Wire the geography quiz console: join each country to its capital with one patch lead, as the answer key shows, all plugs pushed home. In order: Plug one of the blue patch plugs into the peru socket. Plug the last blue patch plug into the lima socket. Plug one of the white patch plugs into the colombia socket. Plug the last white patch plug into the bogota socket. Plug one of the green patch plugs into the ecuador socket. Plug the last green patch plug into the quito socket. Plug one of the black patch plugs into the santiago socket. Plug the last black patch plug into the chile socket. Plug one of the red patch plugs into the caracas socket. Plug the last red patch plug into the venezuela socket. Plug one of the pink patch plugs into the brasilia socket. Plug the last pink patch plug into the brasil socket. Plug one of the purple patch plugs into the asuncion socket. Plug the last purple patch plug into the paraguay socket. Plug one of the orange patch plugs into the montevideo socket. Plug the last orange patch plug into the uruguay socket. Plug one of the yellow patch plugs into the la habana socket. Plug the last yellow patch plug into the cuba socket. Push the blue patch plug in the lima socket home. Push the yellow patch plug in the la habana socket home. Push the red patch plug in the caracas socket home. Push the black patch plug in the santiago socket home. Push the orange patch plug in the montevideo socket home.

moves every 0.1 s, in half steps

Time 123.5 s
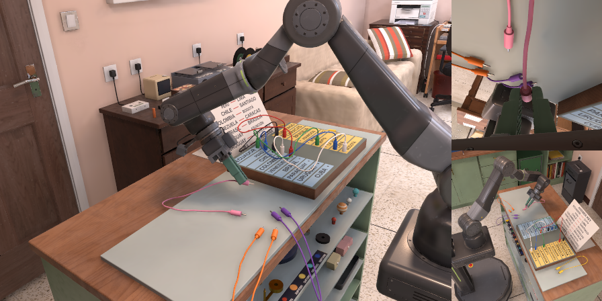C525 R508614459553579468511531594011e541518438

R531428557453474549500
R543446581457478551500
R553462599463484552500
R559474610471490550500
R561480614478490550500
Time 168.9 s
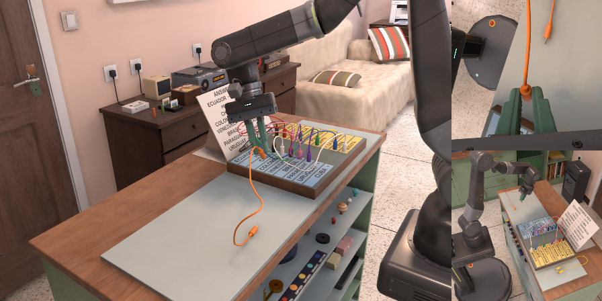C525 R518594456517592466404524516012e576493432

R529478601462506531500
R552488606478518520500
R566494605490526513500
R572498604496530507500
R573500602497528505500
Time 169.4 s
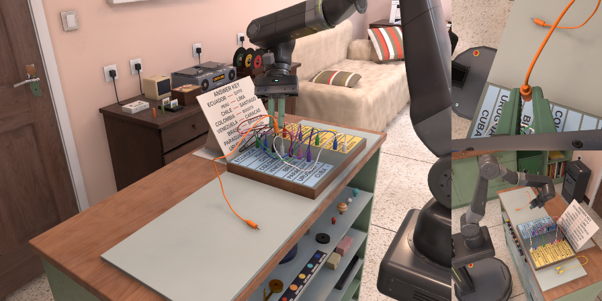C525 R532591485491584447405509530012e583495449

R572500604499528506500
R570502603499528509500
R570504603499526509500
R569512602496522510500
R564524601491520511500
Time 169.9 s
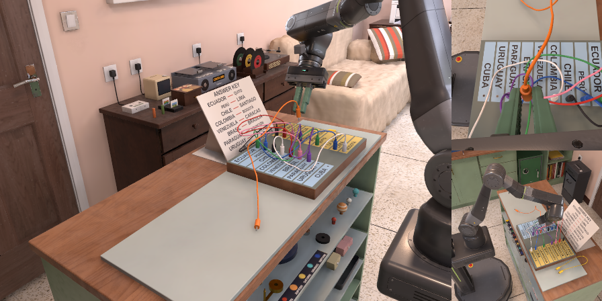C525 R552592514471581449415502552012e592500465

R559540598485516512500
R550554590485512512500
R535570564489508510500
R521578534495504508500
R509570513
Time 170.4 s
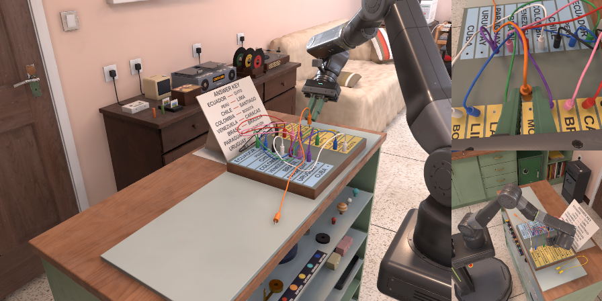C525 R564609536457571444420500561012e596516490

R502554501
R500536496
R500522496
hold
hold
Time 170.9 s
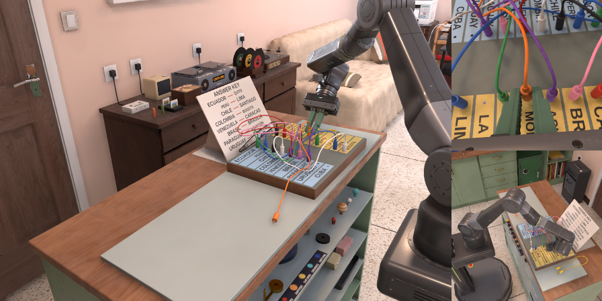C525 R564618536457571444421500561012e595520494

hold
hold
hold
R498498496
R499498494
hold
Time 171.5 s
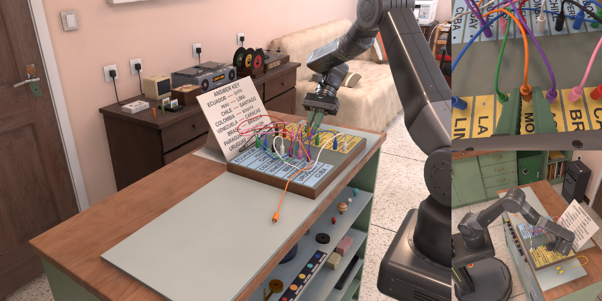C525 R564618536457571444421500561012e595520493

hold
hold
R501502498
R501506498497500501500
R501508498
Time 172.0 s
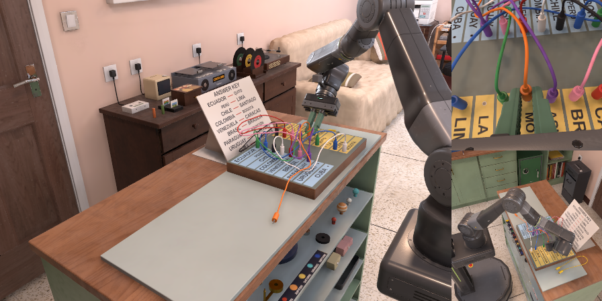C525 R564619536457571444421500561012e595521494

R499508497
R499510497
R499512497
R500516496
R500518496
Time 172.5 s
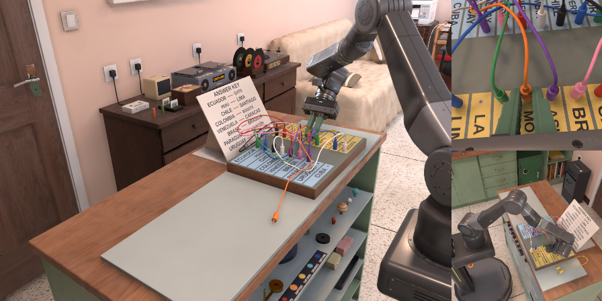C525 R564622536457570443421500561012e595523495

R500516496
R499516494
hold
hold
R499502497
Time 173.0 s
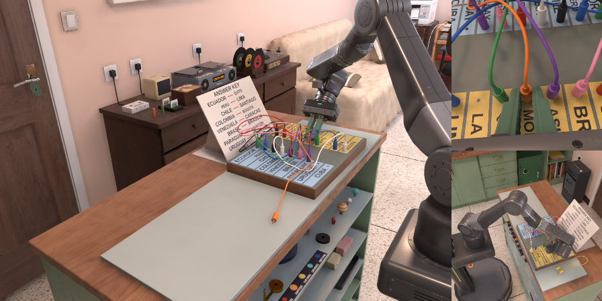C525 R564623536456569443421500561012e595524496

R501500498
hold
hold
R499498497503500499510
R499498497503500499507
hold
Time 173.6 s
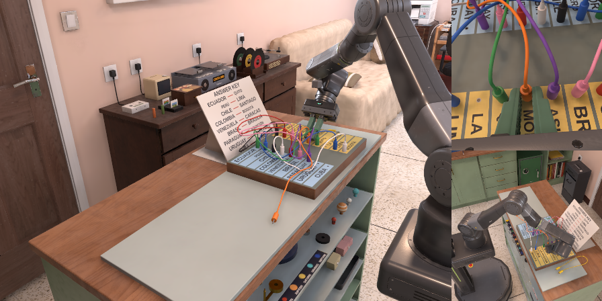C525 R564623536457570443420500561012e595523496

hold
hold
R502498497
R504494500
R511488509
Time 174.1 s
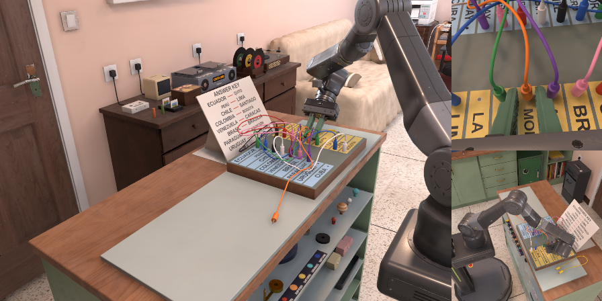C525 R564623536457570444420500561019e595523496

R515470517499506497500
R518444523501514494500
R519414519502530489503
R512388507502548485500
R499390483497560479500
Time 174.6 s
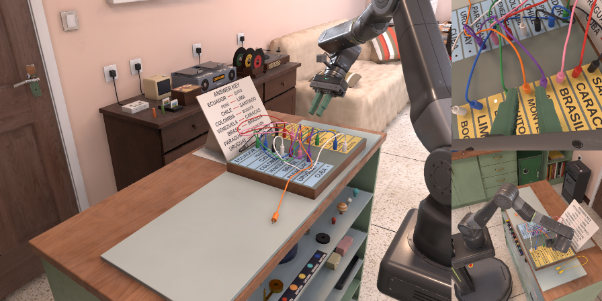C525 R568601541450575458442507581019e601512487

R487414457484566476500
R475448435471564475500
R466478415461558476500
R462496403455554474500
R460502397453552473500
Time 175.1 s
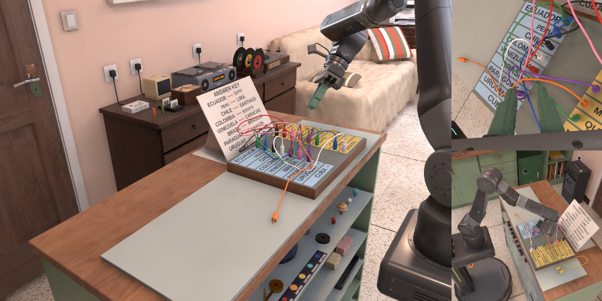C525 R559592519447576463500544590022e602497465

R459504396453552470500
R458504394454550469500
R456504393455550467500
R455504391457550464500
R456504390458548462500
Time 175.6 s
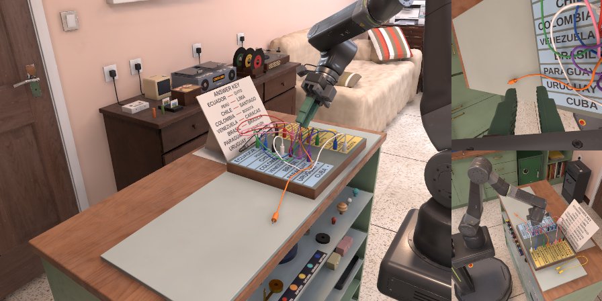C525 R547594490451575455555566550022e599491449

R456504390458546462500
R455504391458544462500
R452504392462544460500
R454514393464542456500
R454530396463540453500
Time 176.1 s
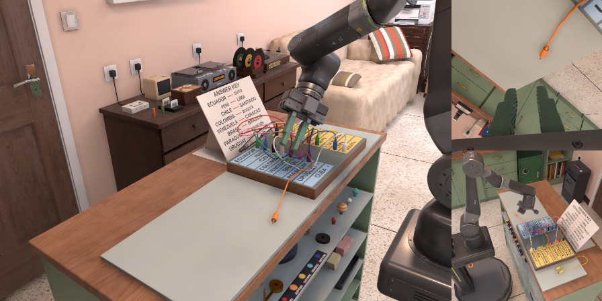C525 R534597460460574446589545497022e597488436

R459552411465534454500
R469576433469524455500
R479584454473516460500
R484576469480512468500
R490558478486508477500
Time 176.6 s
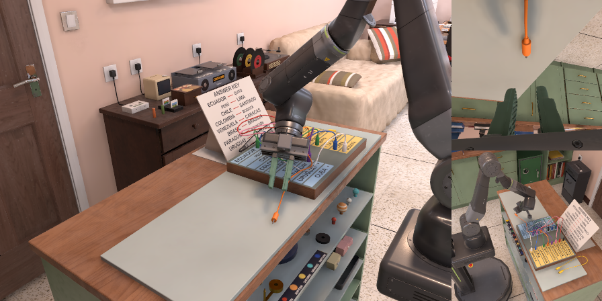C525 R526617445477571434596506472022e577496444

R497536486492504486500
R500518493497502493500
R500506496499502497500
hold
hold
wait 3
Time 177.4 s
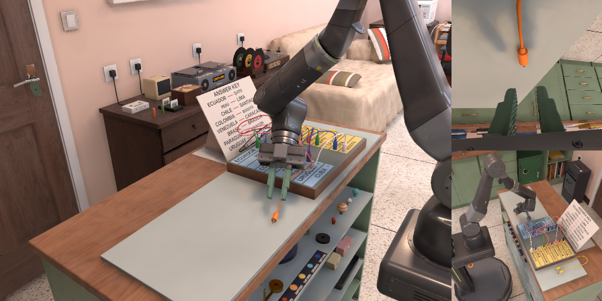C525 R526621443479571433595500470022e571499446

R503498502
hold
R503500499
hold
hold
R501510498
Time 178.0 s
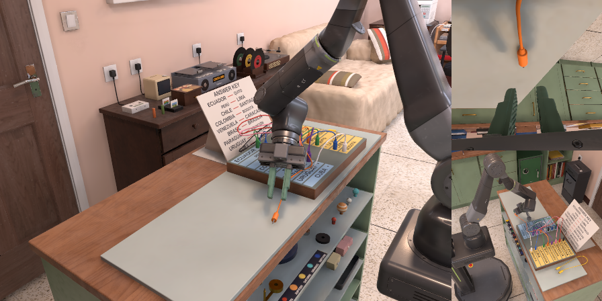C525 R526621444479571433595500470022e571499447

R501524498500502500500
R499540497500504500500
R498548499500506500500
R498542499
R501530498500502500478
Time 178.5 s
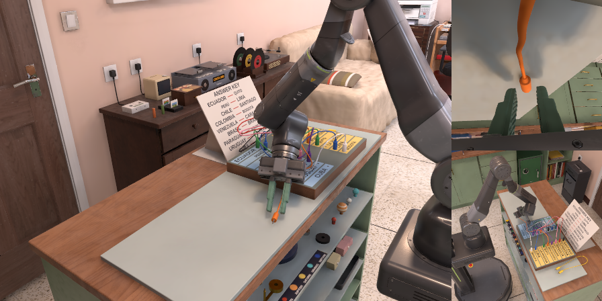C525 R525631444477571433594499467022e565505452

R501516498502502501500
hold
R501498498
hold
hold
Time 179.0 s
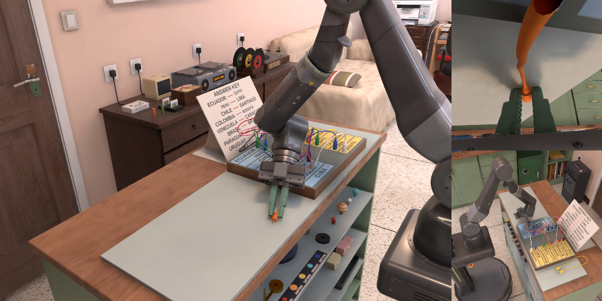C525 R525633443476571434594500466011e563506453

R501498498
R501490498
R503480499
R505466503506498499500
R506450509512496496500
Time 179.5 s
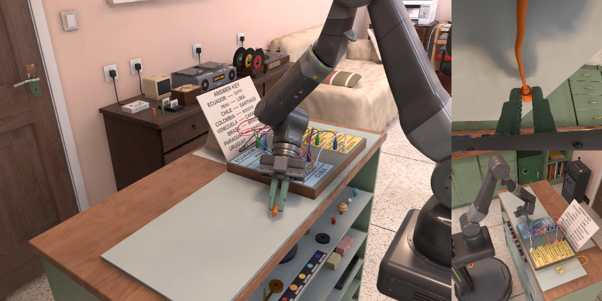C525 R526628444478573436595500467011e567503450

R510428518528494494500
R514410530543492492500
R521400539554496489500
R528402550563502485500
R538424559567508480500
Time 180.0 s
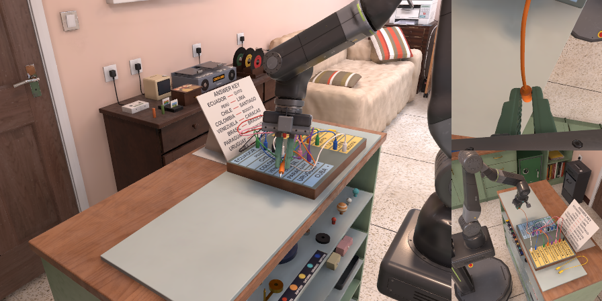C525 R532603455489596476595504470011e592487427

R546448566567516476500
R550470571566520473500
R555486574565522475500
R560492578568522479500
R566492579567522480500
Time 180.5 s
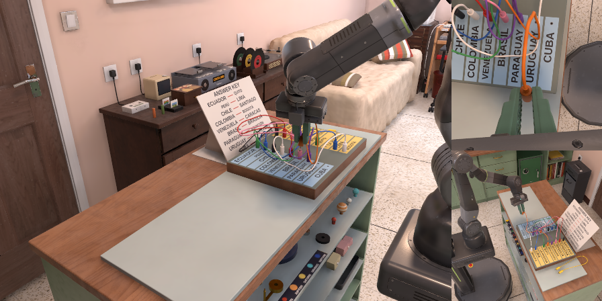C525 R547597475513592537589506454011e602485420

R578498582555522476500
R588512581542522470500
R582542568529520469500
R564572549519516474500
R532588532508510484500
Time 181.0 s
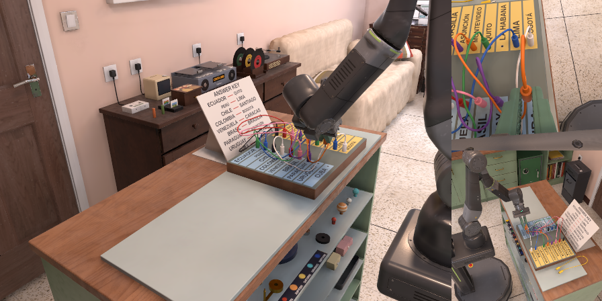C525 R566607493542571557580501440011e586489428

R504586517
R489558514500502500500
R484526518
R488508516
R492504509
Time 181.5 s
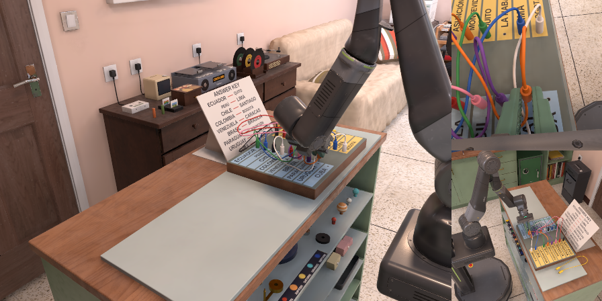C525 R563618497543571556579500439011e571496438

hold
hold
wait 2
R504498498
R508498495
R511496490
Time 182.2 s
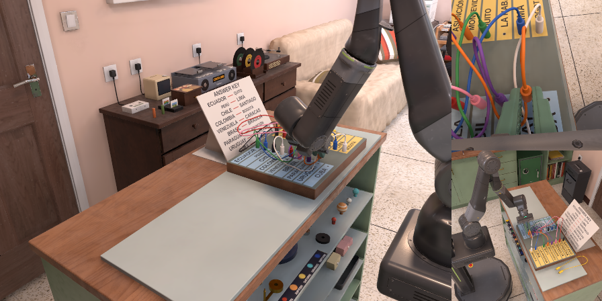C525 R564618497543571556579500439011e571496438

R515494488
R519494484
R522496483501500498500
R515504488
R505512496
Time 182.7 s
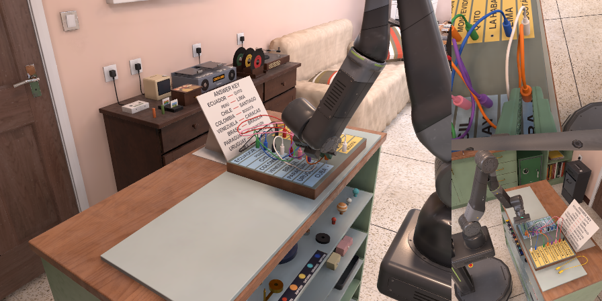C525 R568618493543570557579500439011e573495436

R493512507
R483504515
R481500516
R484500514
R490500508
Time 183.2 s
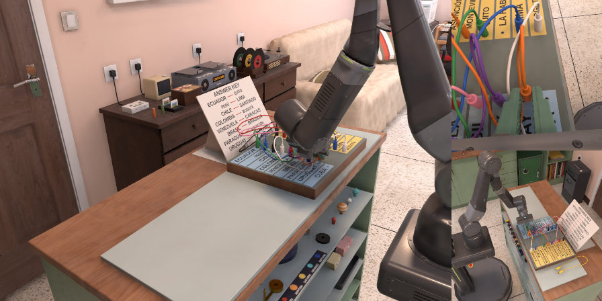C525 R563619497544570556579500439011e570497438

R495498504
R499498502
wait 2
R501498498
hold
R502502501
R502506501
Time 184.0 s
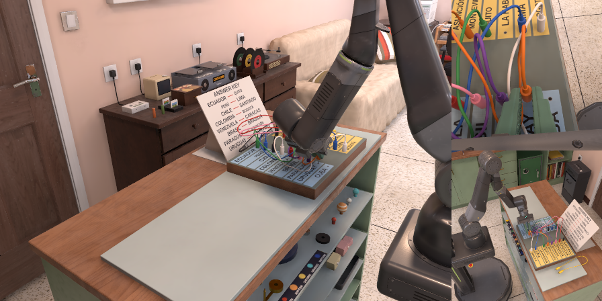C525 R563619498544570557579500439011e570498439

R501512498
R501514498
R503516499
R504518500
R504516500
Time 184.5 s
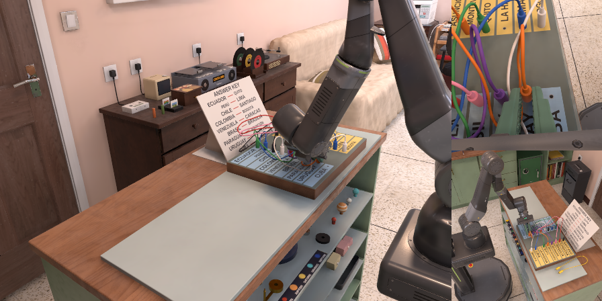C525 R563622498544569557579500439011e567499440

R503516502
hold
hold
R503504499
R503500499
hold
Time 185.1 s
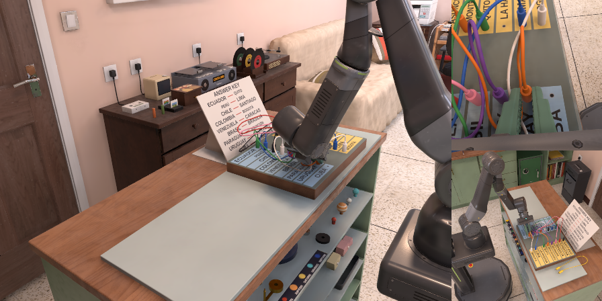C525 R563623498544570557579500439011e566500441

hold
hold
R503500499500500500510
R503500499500500500508
hold
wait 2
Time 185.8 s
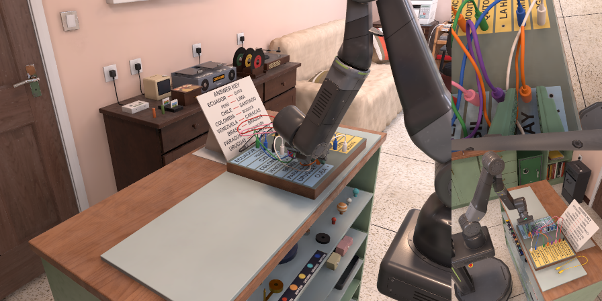C525 R563623498544570557579500439019e566500441

hold
R499498497
R495492492
R491482485500498500500
R484458476498494499500
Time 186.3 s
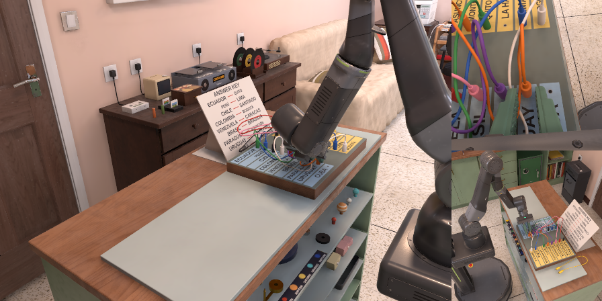C525 R561620495543570557580499440019e567499439

R482434472498488499503
R488406481498476496503
R499388494496466491500
R510400518489468479500
R520426540482474465500
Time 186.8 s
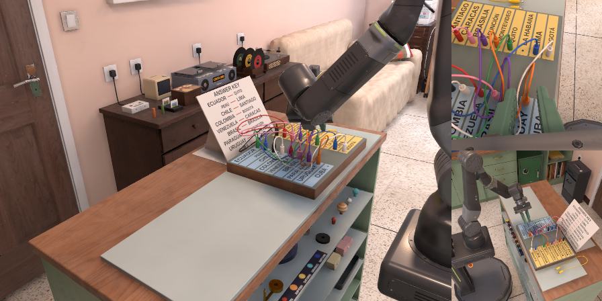C525 R560597493535570563591490460022e590488426

R525462563472484454500
R530490573462492451500
R531504578456496454500
R531506578453496459500
R534506578448494465500
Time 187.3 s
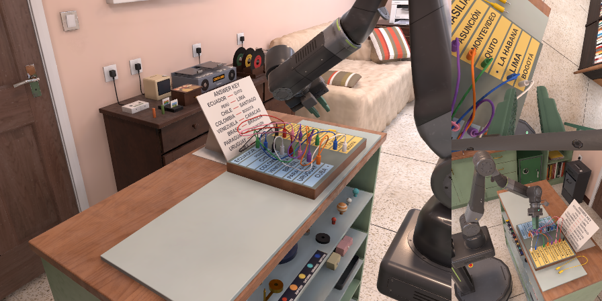C525 R568593515561570537578439487022e582493440

R534506578444492472500
R533506579442490480500
R531506578441488489500
R532506577441484496500
R532504577441482503500
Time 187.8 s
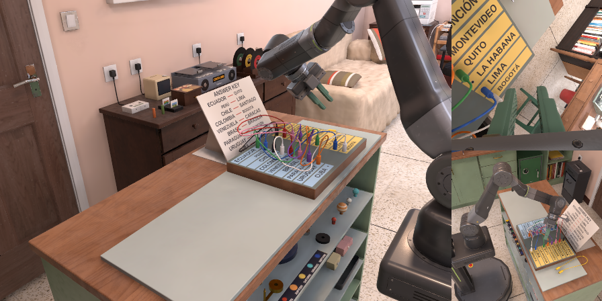C525 R576594535567574506570434529022e576504463

R531504578441480511500
R533508579444476517500
R533524579446472523500
R532544577447472524500
R526568564455478519500
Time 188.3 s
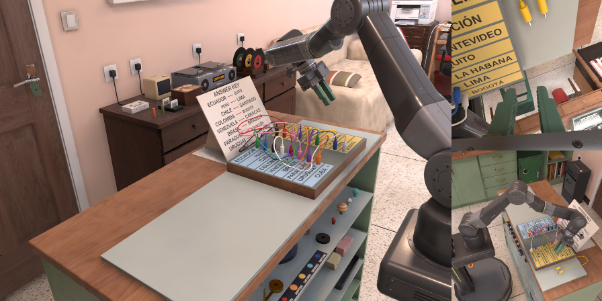C525 R586602560554580475565479573022e579522488

R519584549464482515500
R514578535475488510500
R511564524484492507500
R508542514490494505500
R506526506495496504500
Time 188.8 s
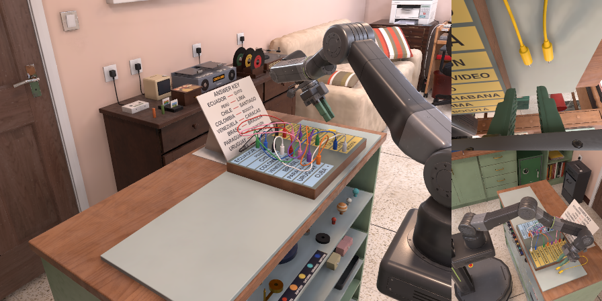C525 R589620568550579464559499581022e579542504

R502510501
R501502498500500500500
hold
hold
R499496497
hold
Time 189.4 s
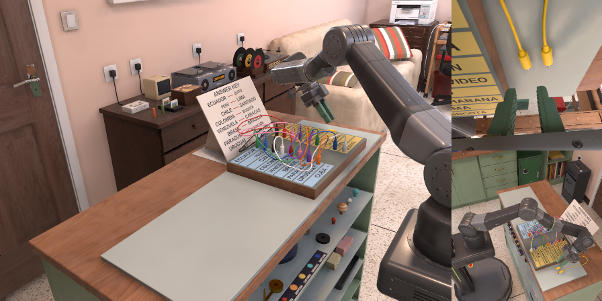C525 R589621568550579464558500581022e579544504

R498496496
hold
R500496496
hold
hold
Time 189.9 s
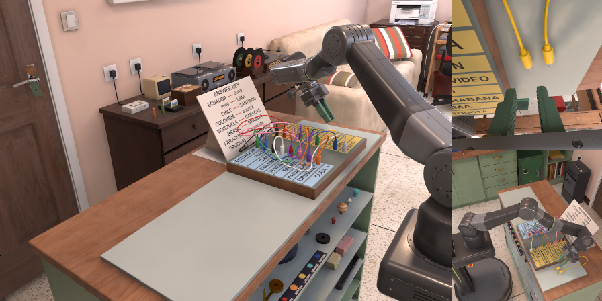C525 R589621568550579464558500581022e579543504

hold
R499510497
R499524497500498500500
R501540498500496500500
R502548497
R502542497500498500500
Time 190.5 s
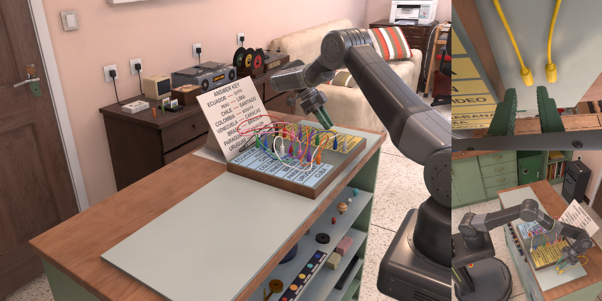C525 R589629568551579465557500582022e578547506

R502528497500498500478
R501512498502498501500
hold
R500498496
hold
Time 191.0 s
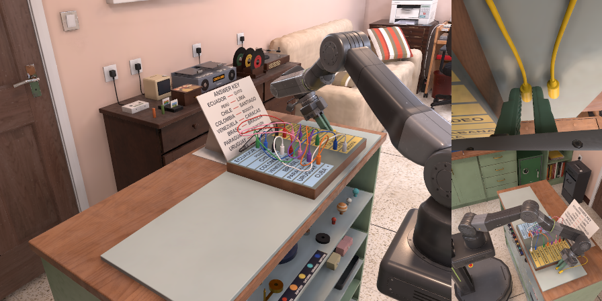C525 R589633568551579466556500583012e578548506

hold
hold
R501492498
R501482498
R500462496499496506500
R498446492495490516500
